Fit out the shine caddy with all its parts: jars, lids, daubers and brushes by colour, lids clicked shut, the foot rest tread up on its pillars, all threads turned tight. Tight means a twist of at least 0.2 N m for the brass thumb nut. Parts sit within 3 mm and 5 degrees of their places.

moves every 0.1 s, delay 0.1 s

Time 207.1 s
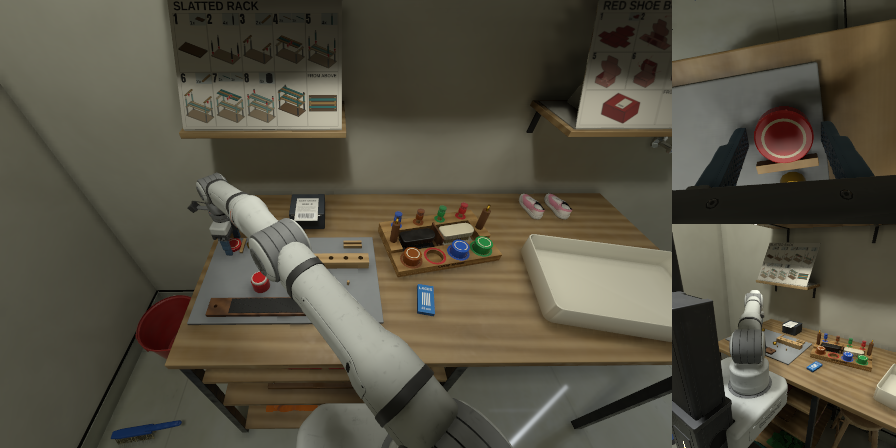C544 R416678409500600500507500600066e475602340 E500544

hold
hold
hold
hold
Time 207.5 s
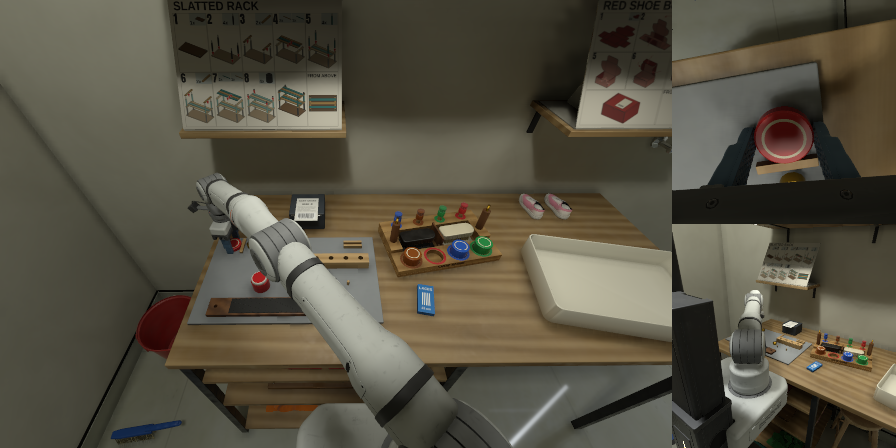C544 R416678409500600500507500600051e475602340 E500544

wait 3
R502491498500501500500
R504483494500503500500
R511477486500509500500
R518478477500515500500
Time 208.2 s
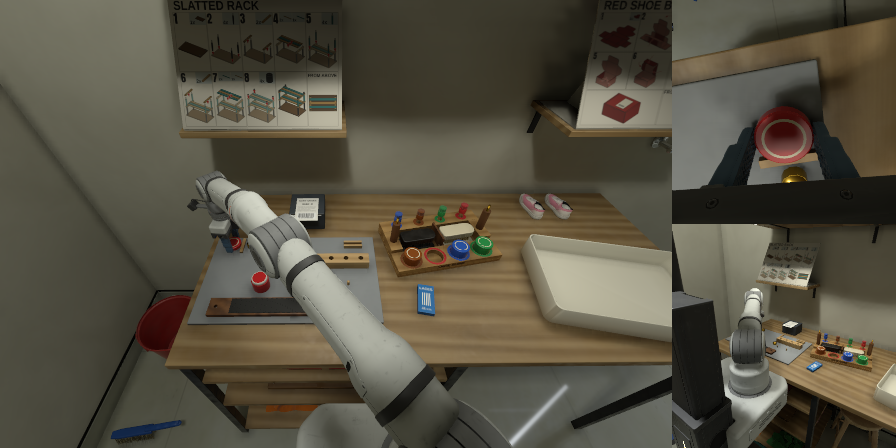C544 R417675408500600500509500600051e476597339 E500544

R524479469500523500500
R529481462500530500500
R532484458499535499500
R533485458499537499500
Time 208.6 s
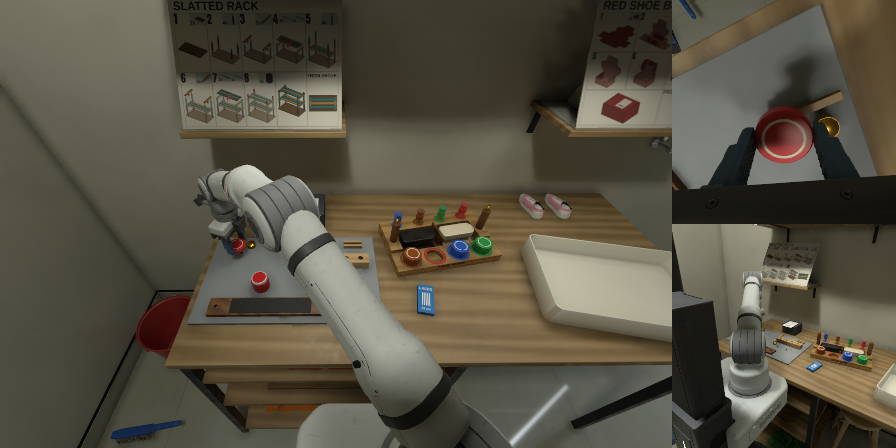C544 R425667397500600501538500593051e481570332 E500544

R532486459499536499500
R531486460499534500500
R528489464499528500500
R524493469499522500500
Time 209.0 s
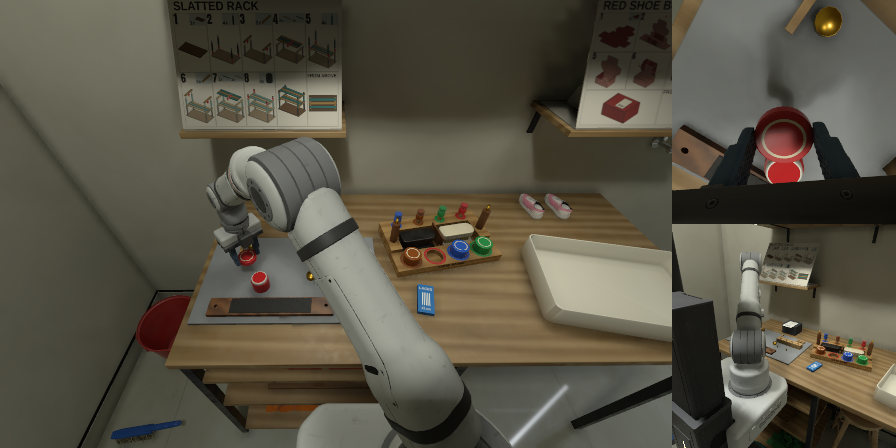C544 R438661381500600500577500563051e489550322 E500544

R517500479499514499500
R509506488500507499500
R503508496
hold
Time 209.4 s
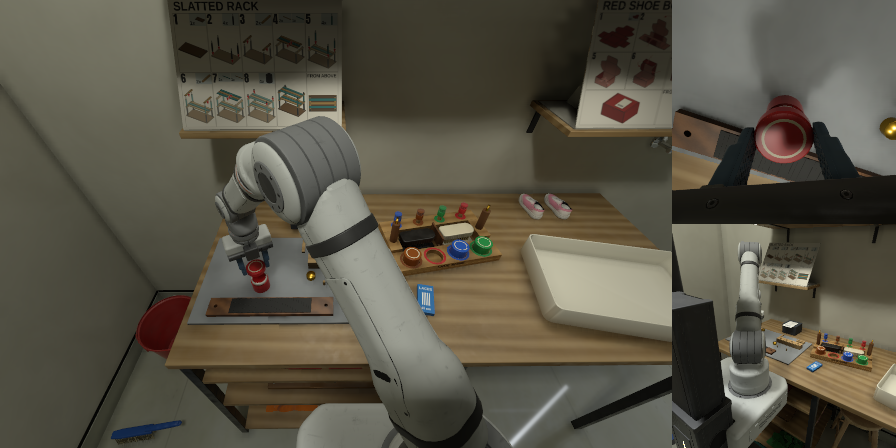C544 R446660371500600500589500545051e493543317 E500544

hold
hold
hold
R502505498
R503511496499500500500
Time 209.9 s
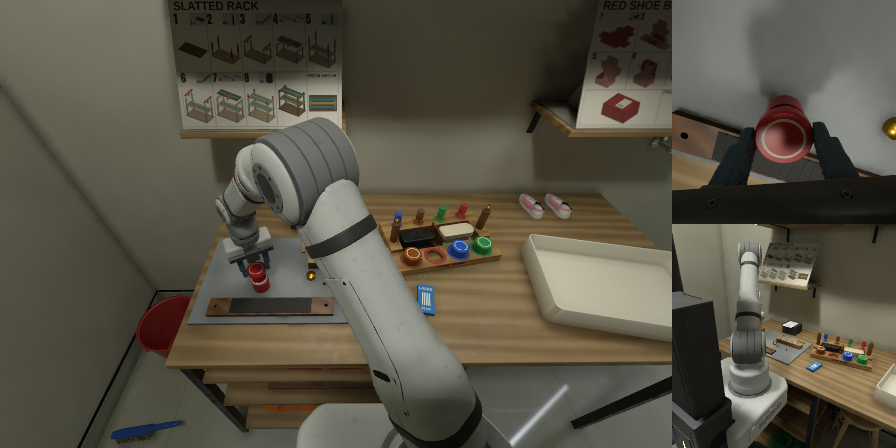C544 R446662371501600500590499545051e492543317 E500544

R502515496
R501515498
R500513499
R500511500
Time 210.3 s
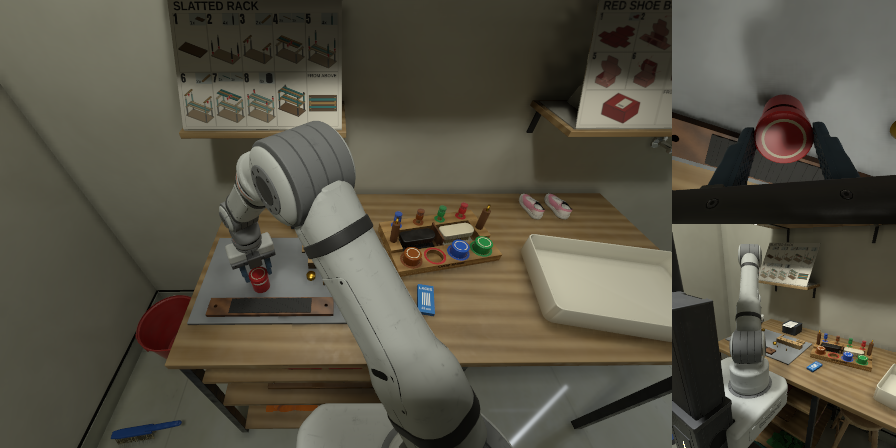C544 R447667370501600499590500545051e491545318 E500544

R500510500
R500510500
R500512500
R500513500
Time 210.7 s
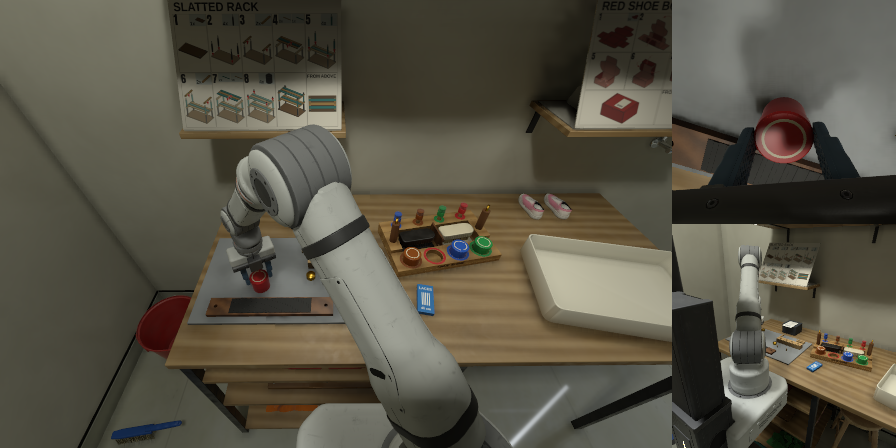C544 R446669370500600500590500545051e490546320 E500544

hold
hold
R500505500
R502495500
R513482502500501500500
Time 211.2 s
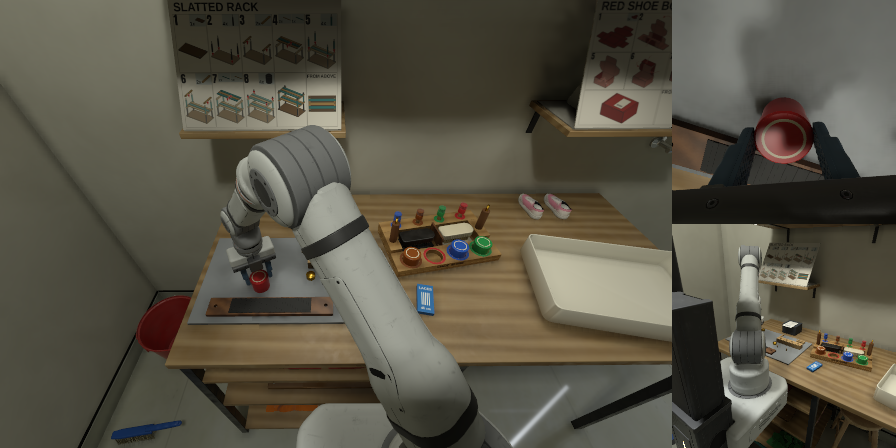C544 R446669370500600500590500545051e490546320 E500544

R527469505500502500500
R543470508500503500500
R552480510500503500500
R558489511500503500500
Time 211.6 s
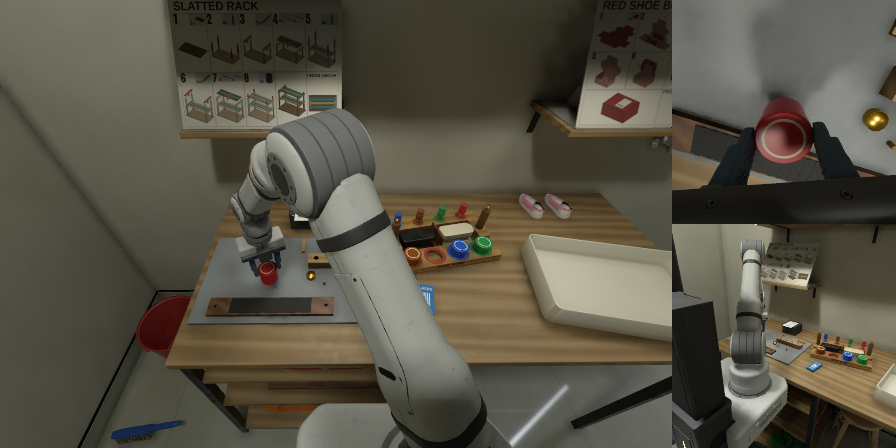C544 R456660372500600500591500543051e498540317 E500544

R560491511500504500500
R560493511500504499500
R560494511500504499500
R560494511500505499500
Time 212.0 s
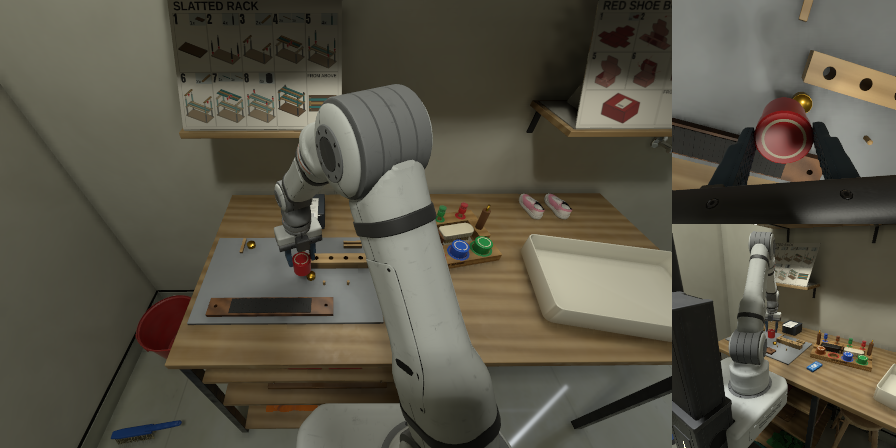C544 R480656376500600499593501538051e511534317 E500544

R560494510500505500500
R559494511500505500500
R559495511500505499500
R560494511500505499500
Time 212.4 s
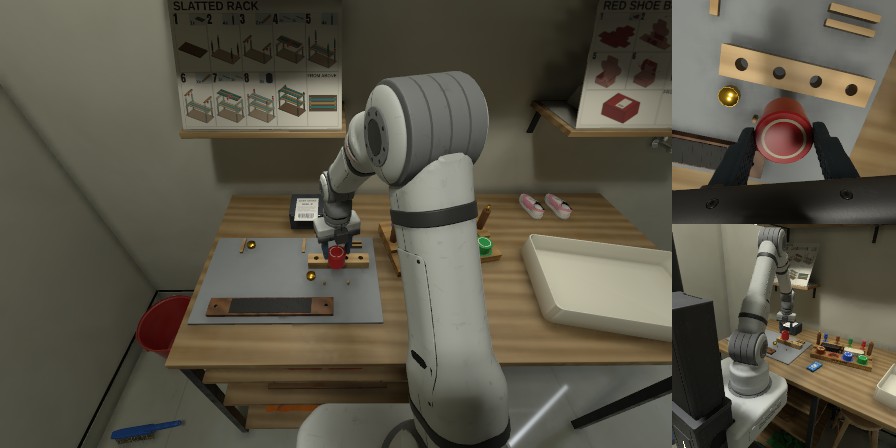C544 R504654381499600499595501532051e523531317 E500544

R560494511500505499500
R560494511500505500500
R559494511500505500500
R559494511500505499500
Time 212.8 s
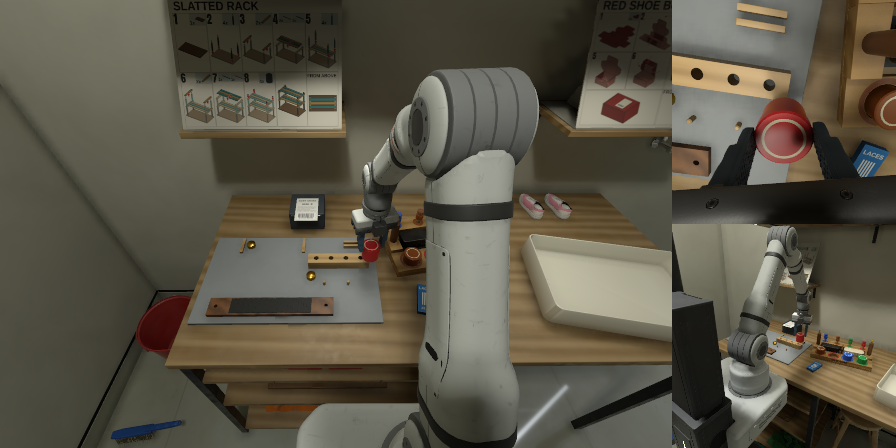C544 R528652385500600499597501525051e534530318 E500544

R560494511500505499500
R560495511500504499500
R559498511500504500500
R557503510500503500500
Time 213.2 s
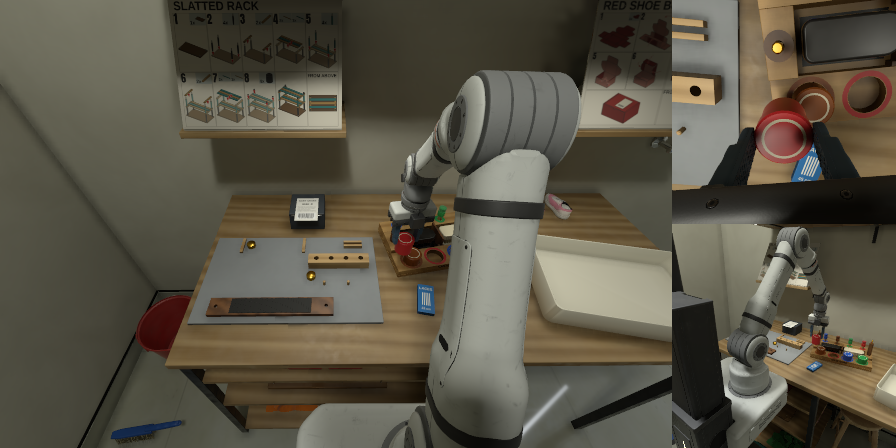C544 R552650390500600499598501518051e545531320 E500544

R554509510500503499500
R542516508500502499500
R529522506
R514521503501501500500
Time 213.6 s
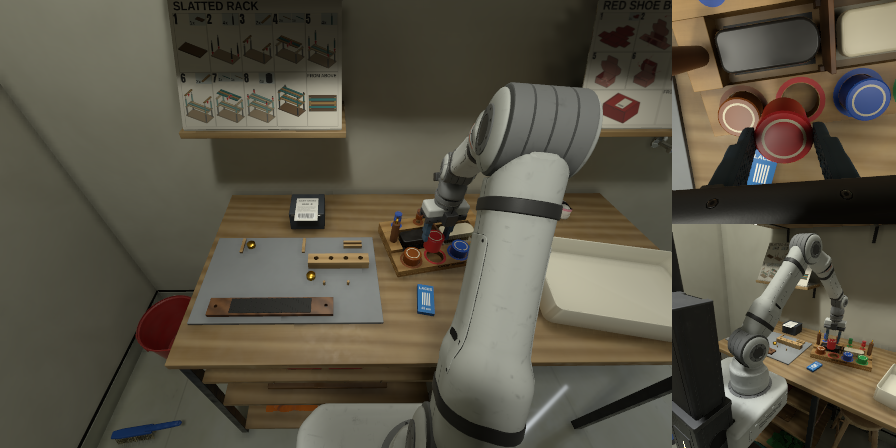C544 R573653394500600499599501514051e555536324 E500544

R506516501
R500508499
hold
hold
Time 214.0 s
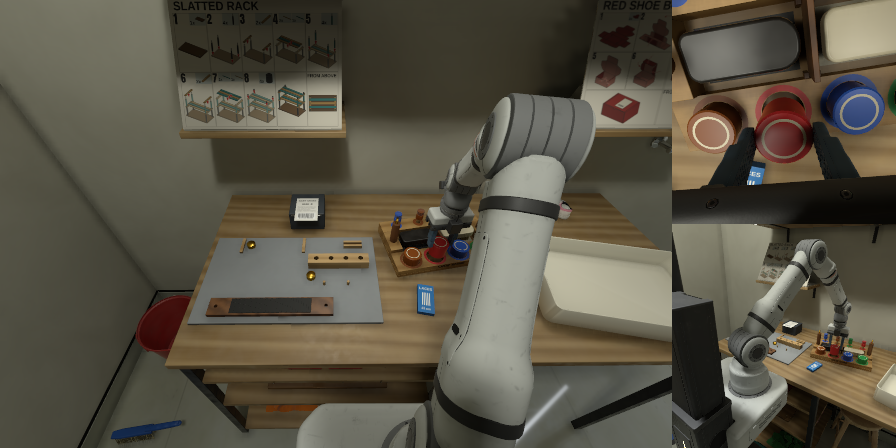C544 R577660395500600499599500514051e558540328 E500544

R500499500
hold
R500503500
R500509500
R500514500
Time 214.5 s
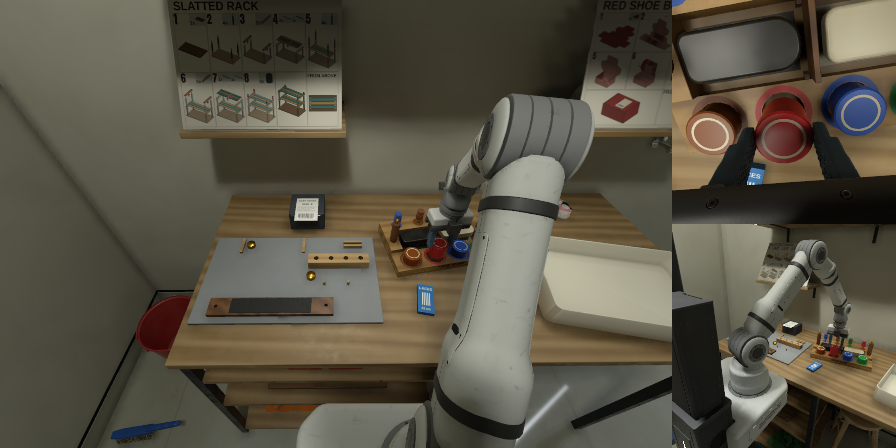C544 R577661395500600499599500514051e558540328 E500544

R500515500
R500513500
R500510500
R500506500
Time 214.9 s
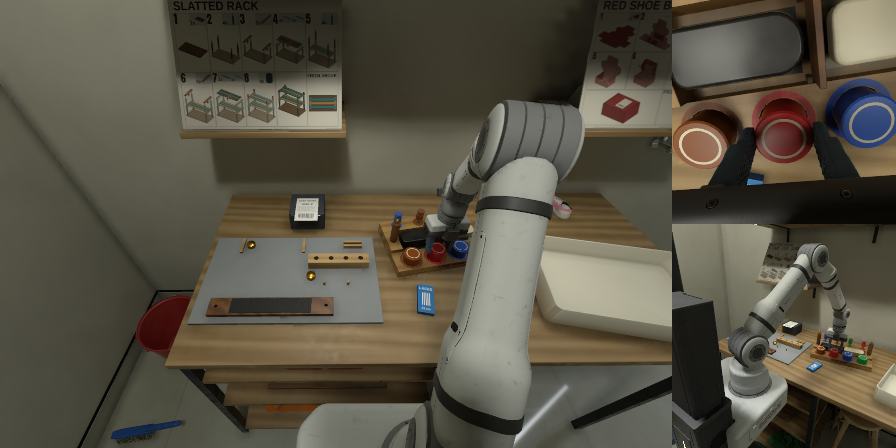C544 R577667395500600499599501514051e559543331 E500544

hold
hold
hold
R500500500500500500510
hold
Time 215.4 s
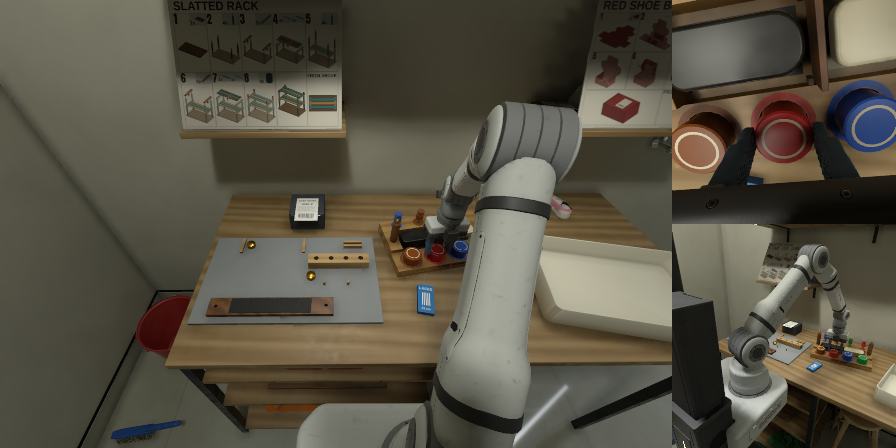C544 R577668395500600499599500514051e559544332 E500544

hold
hold
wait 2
R500493500
R498486499
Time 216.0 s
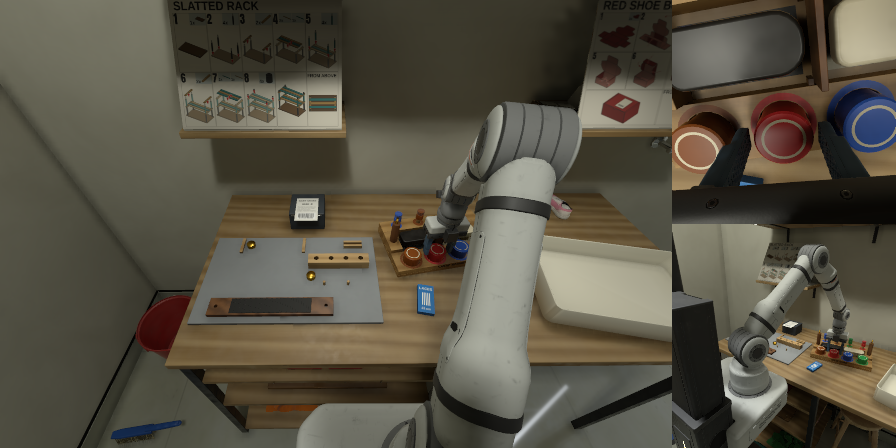C544 R577668395500600499599500514061e559544332 E500544

R486478495500497500500
R472476490500493500500
R457481485500489500500
R449489482500486500505
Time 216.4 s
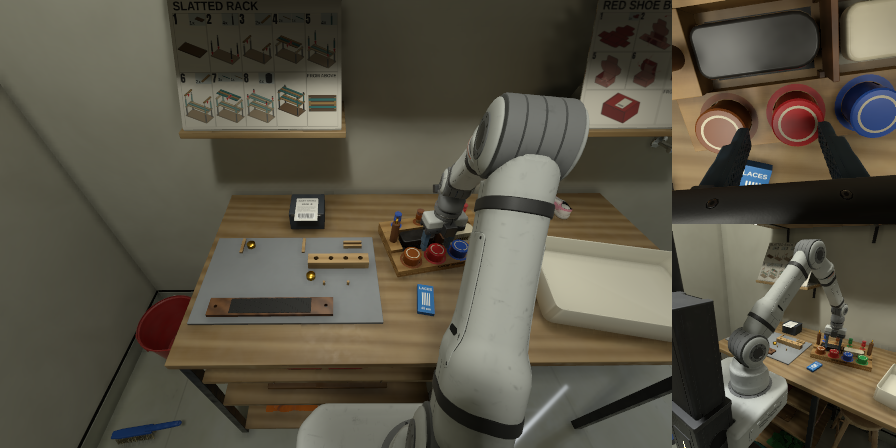C544 R571661393500600499598500518061e555539327 E500544

R444495480500483500500
R443496480500481500500
R444496481500481500500
R446496482500480500500
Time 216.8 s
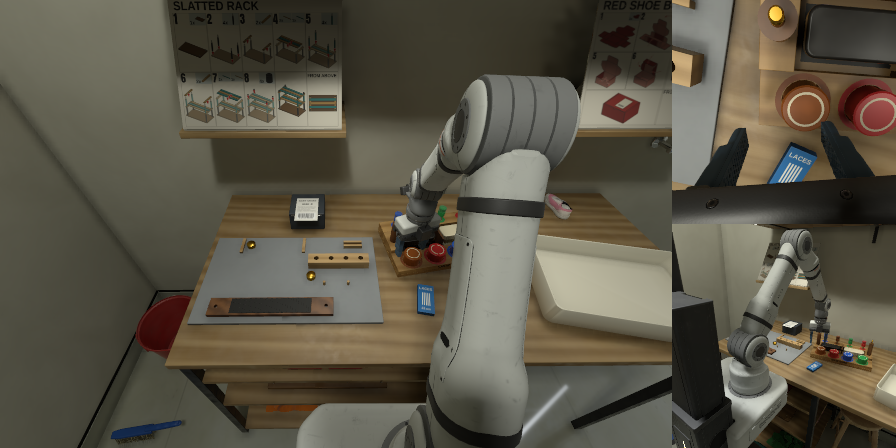C544 R550658385500600500592500539066e544532321 E500544

R448497482500480500500
R450497482499480501500
R451496483499480501500
R451496483500480501500
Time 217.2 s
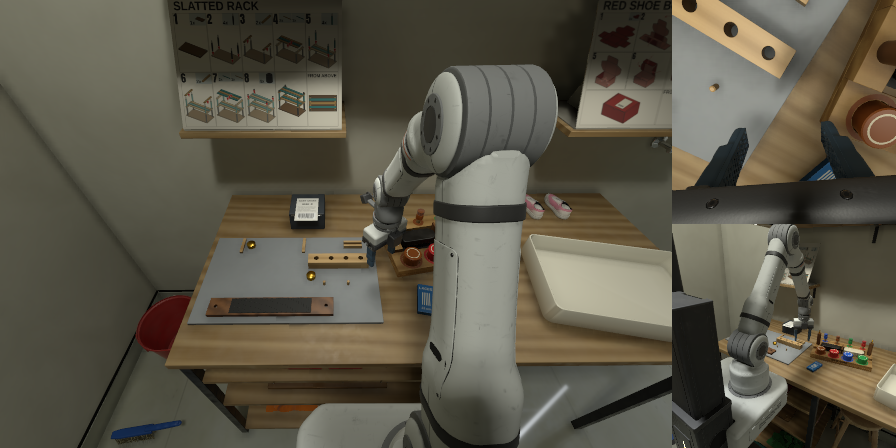C544 R529656378501600500578500563066e534529316 E500544

R451497483500480500500
R451497483500480500500
R451497483500480500500
R450496482500480501500
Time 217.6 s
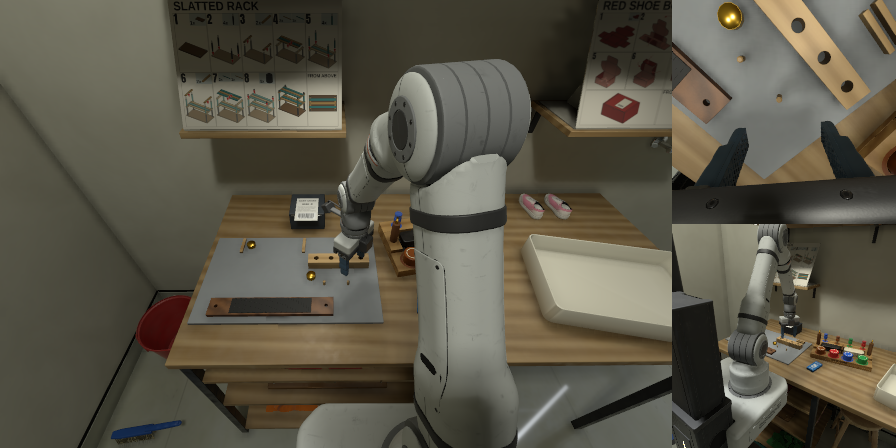C544 R509655371501600500557500582066e525527311 E500544

R449496482500480501500
R447496482499480501500
R446497481499481500500
R445496481500482500500
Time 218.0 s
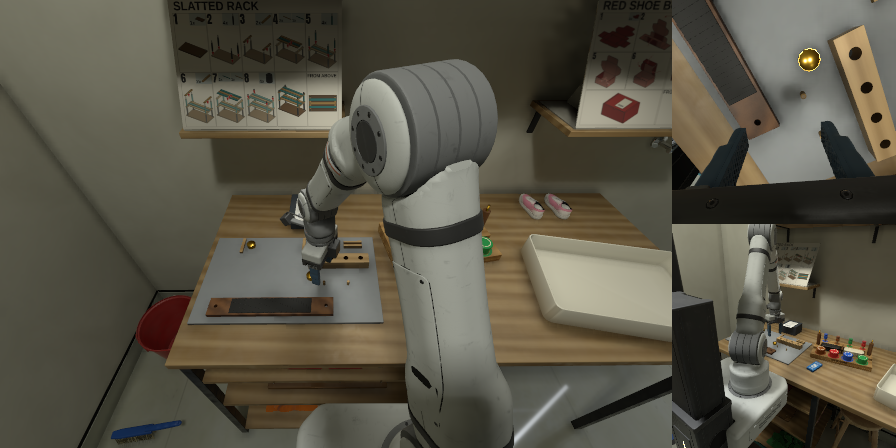C544 R489653364501600500531500595066e517526307 E500544

R445497481500483500500
R447498482500484501500
R455503484500487501500
R465507488500491501500
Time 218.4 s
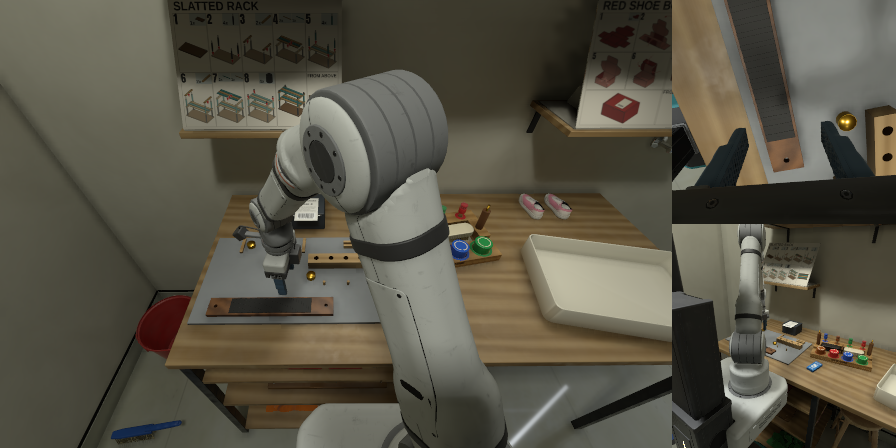C544 R467652356501600500508500600066e507528304 E500544

R478511492
R489511497499498500500
R497508499
hold
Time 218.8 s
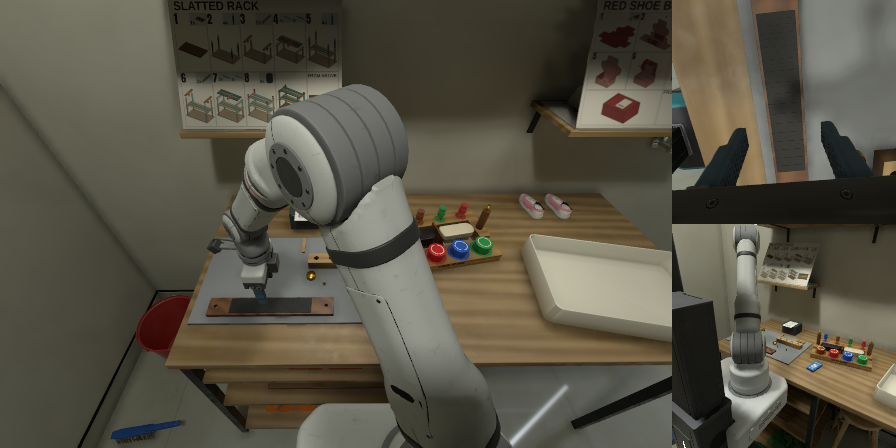C544 R457656352501600500499500600066e500531305 E500544

hold
hold
hold
R500507500
R500516501
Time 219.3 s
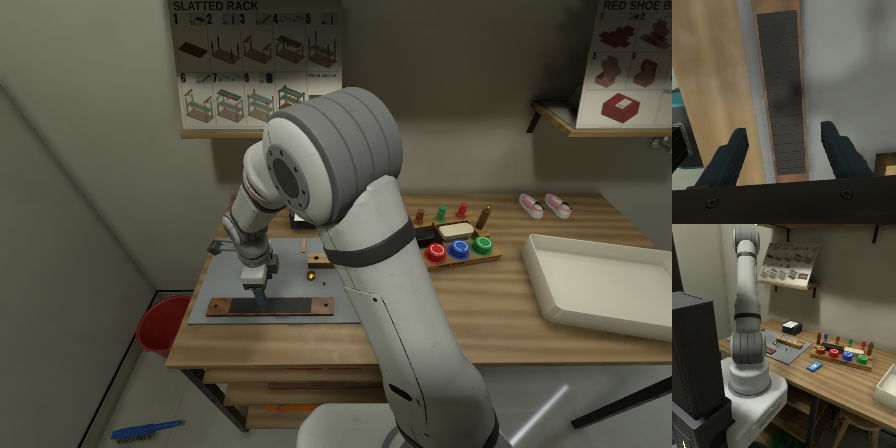C544 R456657352501600499499501600066e500531305 E500544

R500526501
R501531501501499501500
R501531500
R500527500500500500500
